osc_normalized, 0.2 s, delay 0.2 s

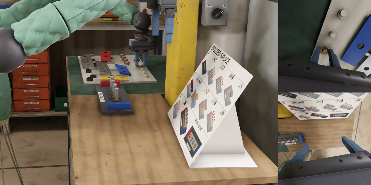R 604 -712 332, 0 0 -100, 0 -100 0, 110. L 790 110 30, 0 0 -100, -100 -6 0, 28. Camera 164 -1978 581, 27 91 -30, 96 -28 3

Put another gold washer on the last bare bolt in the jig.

[0.003, 0.001, -0.001, 0.000, 0.000, 0.000, -1.00, -0.045, -0.074, 0.146, 0.002, 0.003, -0.006, 0.66]
